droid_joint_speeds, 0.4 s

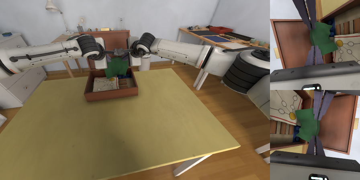R joints 95 9 -93 63 -117 40 -40, 740 65 164, 73 42 -54, 56 10 82, 5. L joints 97 33 -95 88 46 -60 -15, 723 157 165, 83 -1 -56, -56 -10 -82, 4. Torso joints 216. Base. Head 0 42. Camera 154 0 432, 74 0 -67, 0 -100 0

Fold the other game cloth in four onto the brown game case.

[-0.01, 0.05, 0.00, 0.11, 0.13, 0.13, -0.02, 0.95, -0.03, 0.02, 0.02, 0.07, 0.16, -0.08, -0.03, 1.00, 0.000, 0.000, 0.000, 0.000, 0.00, 0.00]
